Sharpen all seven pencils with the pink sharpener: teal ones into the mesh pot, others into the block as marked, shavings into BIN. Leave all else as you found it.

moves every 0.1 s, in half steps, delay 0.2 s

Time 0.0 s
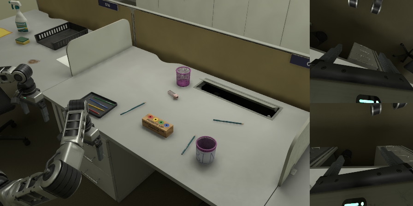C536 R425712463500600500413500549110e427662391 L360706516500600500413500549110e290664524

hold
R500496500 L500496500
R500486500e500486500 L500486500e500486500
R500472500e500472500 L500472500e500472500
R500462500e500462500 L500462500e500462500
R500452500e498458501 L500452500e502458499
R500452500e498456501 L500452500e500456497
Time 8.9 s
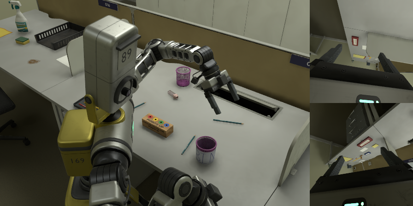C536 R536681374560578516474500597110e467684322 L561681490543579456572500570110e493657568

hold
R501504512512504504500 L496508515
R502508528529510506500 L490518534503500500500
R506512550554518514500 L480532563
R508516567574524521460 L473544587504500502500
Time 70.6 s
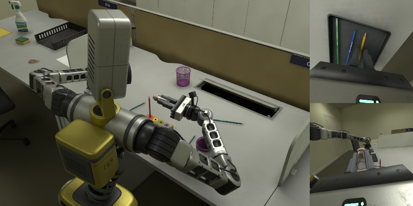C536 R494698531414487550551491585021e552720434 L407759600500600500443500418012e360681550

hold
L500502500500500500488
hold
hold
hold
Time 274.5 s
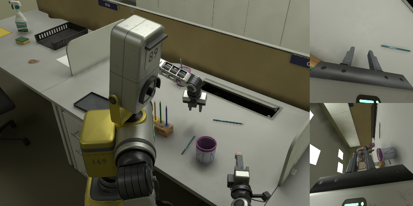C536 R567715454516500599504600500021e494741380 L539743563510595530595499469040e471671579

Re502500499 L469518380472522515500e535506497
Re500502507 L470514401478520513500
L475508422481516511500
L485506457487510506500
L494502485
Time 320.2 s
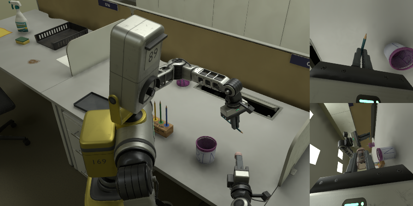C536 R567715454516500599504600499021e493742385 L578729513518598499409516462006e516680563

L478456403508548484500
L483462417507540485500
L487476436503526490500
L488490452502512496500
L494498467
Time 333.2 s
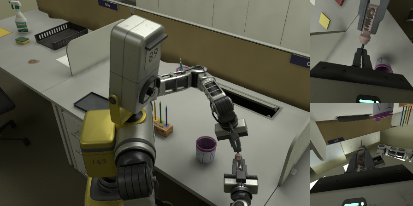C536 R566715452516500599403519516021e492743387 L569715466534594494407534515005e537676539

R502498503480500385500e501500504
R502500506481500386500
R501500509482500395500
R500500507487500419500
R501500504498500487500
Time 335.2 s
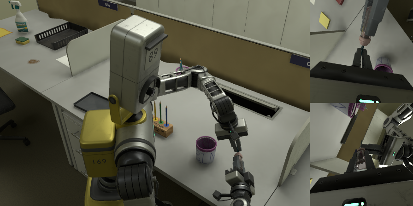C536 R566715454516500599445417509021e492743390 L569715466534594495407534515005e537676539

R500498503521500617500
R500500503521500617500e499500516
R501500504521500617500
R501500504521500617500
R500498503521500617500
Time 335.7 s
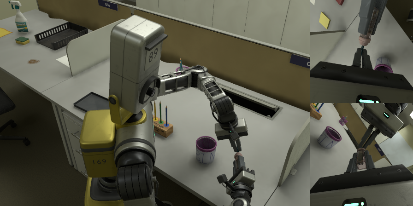C536 R566715454516500599551414492021e491743392 L569715466534594494407534515005e537676539

R500498503521500617500e499500516
R500500503521500617500
R502500503521500617500
R501500502520500608500
R500500503516500589500e500500517
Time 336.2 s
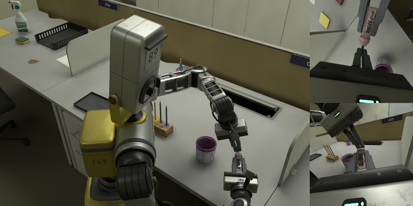C536 R566714454516500599598508484021e491743395 L569715466534594495407534515005e537676539

R500500503509500555500
hold
hold
hold
R500498500495500465500
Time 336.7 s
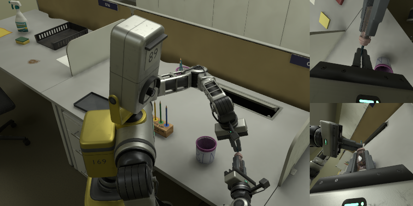C536 R566715454516500599574567488021e491743398 L569715466534594495407534515005e537676539

R499498496487500426500
R498500494483500402500
R498500494482500391500
R498500497481500386500e497500492
R499500498480500385500
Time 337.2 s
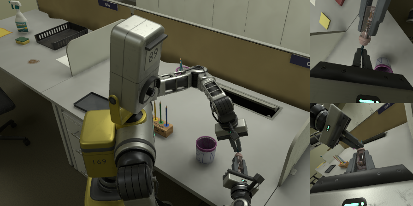C536 R566714453516500599596524484021e491743395 L569715466534594494407534515005e537676539

R500500500480500385500
R500500500480500385500
R500502500480500385500e499500496
R500502500480500385500
R500502500479500387500
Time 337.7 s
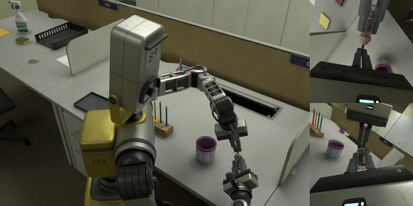C536 R566714452516500599564424489021e491743392 L569715466534594494407534515005e537676539

R500500500478500386500
R500500500480500385500e500500497
R500500500480500385500
R500500500480500385500
R500500500480500385500
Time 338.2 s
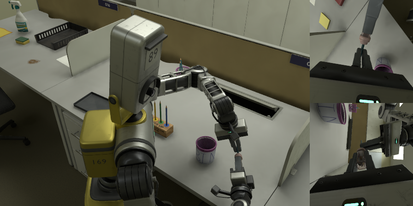C536 R566715452516500599460409507021e491743390 L569715466534594494407534515005e537676539

R500500500480500385500e500500497
R500502500478500386500
R502500499478500386500
R502500499480500385500e500500497
R500500500481500386500
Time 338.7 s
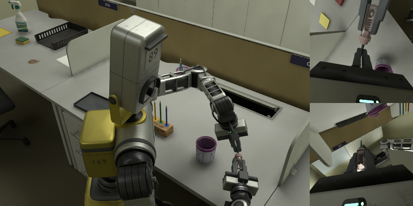C536 R566715452516500599401496516021e491743389 L569715466534594494407534515005e537676539

R501500502481500386500
R502500503480500385500
R501498504481500386500e501500504
R500498507481500396500
R500500507486500417500
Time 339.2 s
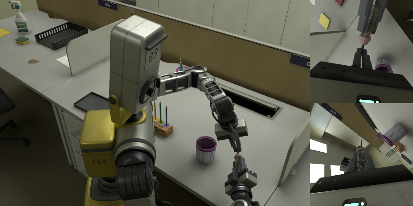C536 R566715453516500599453588508021e492743387 L569715466534594494407534515005e537676539

R501500504495500472500
R501500504506500530500
R501500504514500576500
R501500504518500602500e498500511
R500500503519500611500
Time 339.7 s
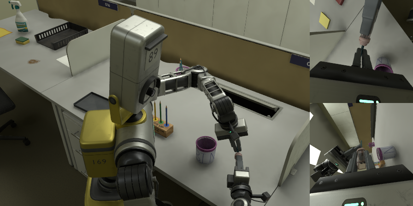C536 R567715454516500599497600501021e492743388 L569715466534594495407534515005e537676539

R500500503519500614500
R500500503519500614500
R500500503521500613500e498502511
R500500503521500613500
R500500503519500614500
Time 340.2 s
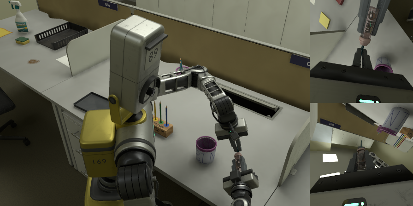C536 R567715454516500599414549514021e492743389 L569715466534594495407534515005e537676539

R500500503519500614500e498500511
R500500503521500613500
R498500504522500614500
R500500503520500615500
R500500503519500614500e502500513
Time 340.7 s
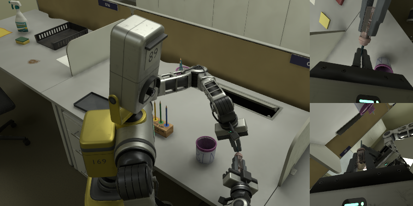C536 R566715454516500599416447514021e491743391 L569715466534594494407534515005e537676539

R500500503521500613500
R500498503521500613500
R500498503519500614500
R500500503522500614500e500500514
R501500504522500614500
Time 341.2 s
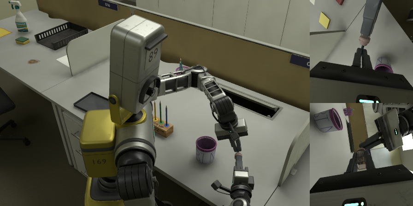C536 R566715454516500599506400499021e491743393 L569715466534594495407534515005e537676539

R501500504521500613500
R500498503521500613500e500498517
R500498503520500615500
R501500504522500614500
R501500504521500613500
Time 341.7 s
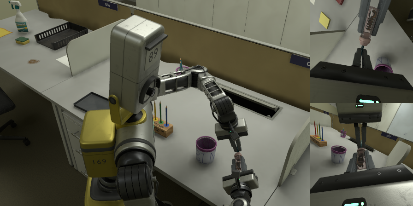C536 R566714454516500599590458485021e491743397 L569715466534594495407534515005e537676539

R500500503518500609500
R501500502517500591500
R500500503513500560500
R500500500500500500500e500502483
R499498496490500441500e501502470
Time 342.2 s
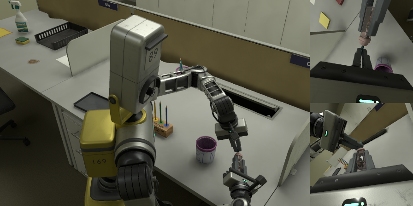C536 R566714454516500599583554486021e491743399 L569715466534594495407534515005e537676539

R498498494483500407500
R498500494482500391500
R498500497481500386500
R499502498480500385500
R499500498480500385500e501500494
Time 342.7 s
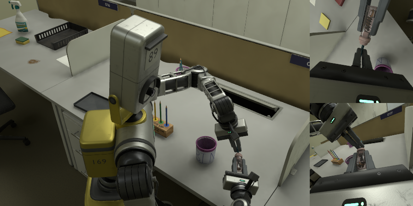C536 R566714453516500599599502484021e491743394 L569715466534594494407534515005e537676539

R500500500478500386500
R500500500478500386500
R500502500480500385500
R500502500480500385500e499500498
R500500500480500385500
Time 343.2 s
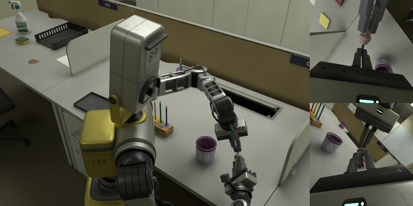C536 R566714452516500599545411493021e491743391 L569715466534594494407534515005e537676539

R500500500480500385500
R500500500480500385500
R500500500479500387500
R500500500479500387500e500500500
R500502500480500385500
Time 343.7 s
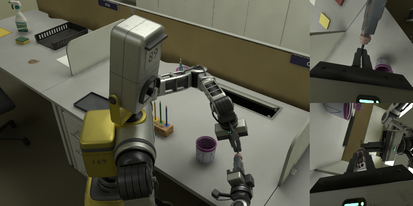C536 R566715452516500599441420510021e491743389 L569715466534594494407534515005e537676539

R500502500480500385500
R502500499480500385500
R502500499480500385500
R500500500480500385500e501500502
R501498502480500385500
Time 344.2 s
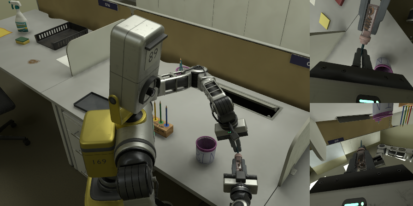C536 R566715452516500599403518516021e491743388 L569715466534594494407534515005e537676539

R501498504480500385500
R502500506479500387500
R502500506482502398500
R500500507485500413500e499500506
R501500504490500448500
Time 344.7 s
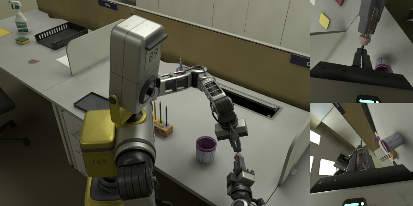C536 R566715453516500599474596504021e492743387 L569715466534594494407534515005e537676539

R501500504497500482500
hold
hold
R500500503506500525500
R500500503510500552500
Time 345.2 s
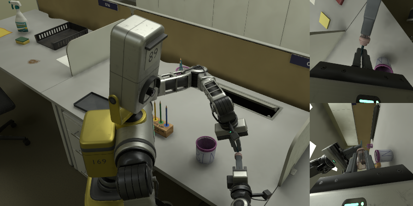C536 R567715454516500599516599497021e492742388 L569715466534594495407534515005e537676539

R500500503515500580500
R500500503518500602500
R500500503519500611500e500502510
R500500503519500614500
R501500504519500614500
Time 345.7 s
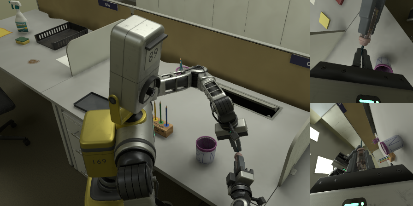C536 R566715454516500599461592507021e492743387 L569715466534594495407534515005e537676539

R500500503521500613500
R500500503521500613500e496500512
R500500503519500614500
R498500504519500614500
R500500503520500615500
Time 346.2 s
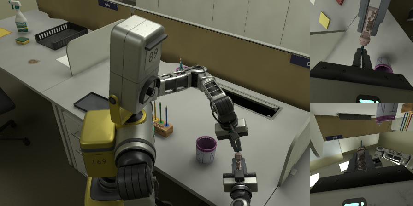C536 R566715454516500599402509516021e492743389 L569715466534594495407534515005e537676539

R500500503522500614500e500502514
R500500503521500613500
R498500504521500613500
R500498503521500613500e499500513
R500498503519498614500
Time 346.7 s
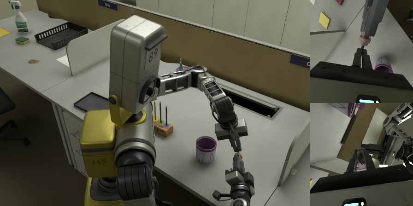C536 R566715454517500599446416509021e491743391 L569715466534594495407534515005e537676539

R500500503519498614500
R500500503521500613500e499500516
R500500503521500613500
R501498504520500615500
R500500503520500615500
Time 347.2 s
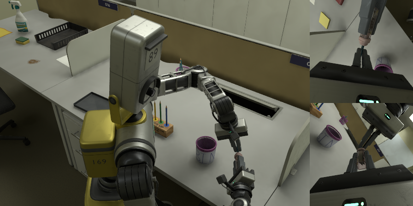C536 R566715454516500599547412493021e491743394 L569715466534594495407534515005e537676539

R500500503521500613500e498500518
R500500503521500613500
R501500504521500613500
R500500503520500608500
R500500503517500591500e500500500
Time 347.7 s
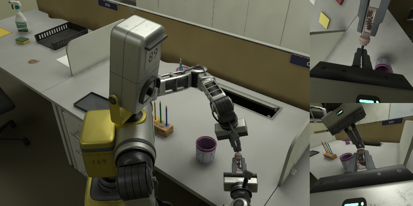C536 R566715454516500599599500484021e491743397 L569715466534594495407534515005e537676539

R500500503512500565500 L500500497
R500500503506500537500 L502500506
L504500519
L508500539
R500500497 L510500552
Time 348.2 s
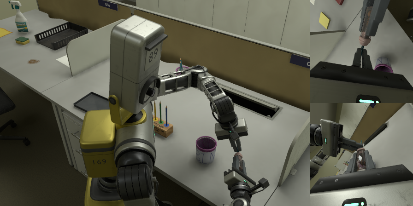C536 R566715454517500599574566488021e491743398 L569715467533594494407534516005e536676540

L505500543
L504500527
L502500513
hold
hold
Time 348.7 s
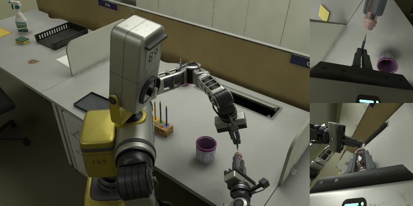C536 R566714454516500599573567488021e491743398 L570715477534594494407534515005e531676548

hold
R500500500497500485500 L495504518503490505500
R500500500494500467500 L490506541504478509500e489492515
R498502501490498444500 L480508573506460515500e475490534
R500504503486498422500 L472512600507446520500
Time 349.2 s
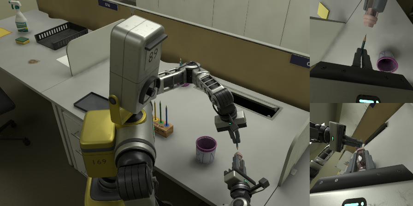C536 R566715454517500599576563487021e491743398 L570716479532595496406533513005e530676549

R501502502486500410500 L470512614502438516500
R501502502485500405500 L469510620497436510500
R498504501484500404500e499500496 L469508620494438499500
R501504502483500402500 L472506617491442491500
R500502503483500402500 L475502618488446484500
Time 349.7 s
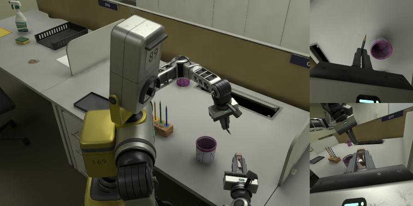C536 R566715454516500599599495484021e491743395 L563718506517598510408520465005e517675563

R498502501484500401500 L477500617488450476500
R500504500484500401500 L477498617488454469500
R500504500484500404500e500500497 L480496617487456465500
R501504502484500404500 L479494620488458459500
R501504502483500402500 L479490620489462456500
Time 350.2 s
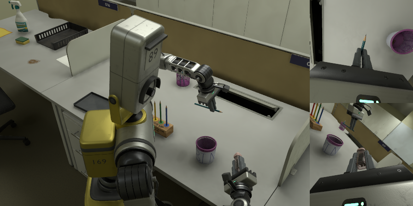C536 R566716455516500599553415491021e491743393 L555719539530595510442527423005e483672578

R500504500483500402500 L478486618488464455500e365468475
R498504501483500402500 L476486619488466455500e384482467
R500504503484500401500 L477484621489466454500e407492465
R501504502484500401500 L475482620489466454500e427500466
R502504499484500404500e500500500 L475480620489466454500e439514469
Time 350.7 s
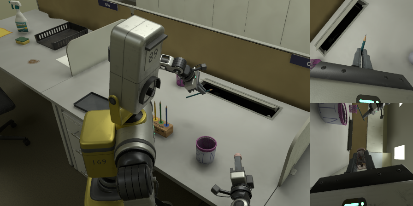C536 R566717455516500599463407506021e491743391 L549716572561577517487531406005e445663574

R500502500484500404500 L472478620491466455500e454530476
R500504503483500402500 L470480621491466460500e466540483
R501506502484500404500 L467480621491464462500
R501502502484500408500 L466480622491462467500
R498502501486500417500 L465480617493462469500
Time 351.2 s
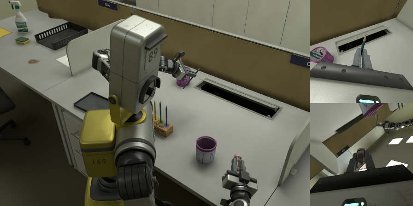C536 R566718455515500599404476515021e491743391 L541711605580548535529518406005e429668566

R500502500490500441500 L469484598494466477500
R500502500496500466500 L476488573494474485500
R500502500498500484500 L485492542497484492500
R500500500 L495496518500492497500
hold
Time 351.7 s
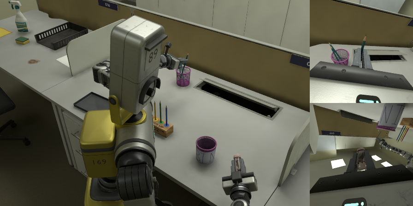C536 R567719456515500599410540514021e491743389 L532707634576532557560501420005e429683565

hold
hold
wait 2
L502500513
L505500531500500497500
L509500557502500496500
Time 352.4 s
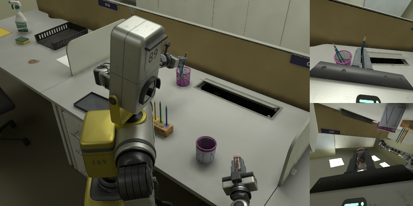C536 R567719456515500599410542514021e491743389 L532706636574530560563500422005e430686565

L511502578504500495500
L514504578504500495500
L510508566505500497500
L505524543503500498500
L502542520
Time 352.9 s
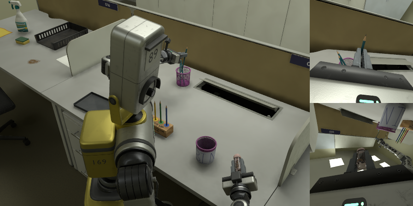C536 R567719456515500599410542514021e491743389 L534707652575527560562499422005e440675572

L499560508
L500572500e514548500
L502574499
L502572499
L500554497e535494512
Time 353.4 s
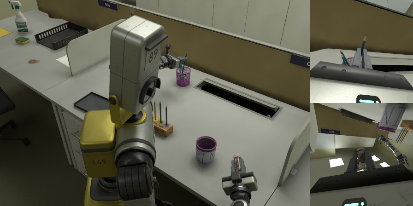C536 R567719456515500599410542514021e491743389 L535720658576525561562500422005e449679575

L500532500e546462517
L498526501e555456515
L498522501e546472509
L500516500e529490504
R500500500 L500508500
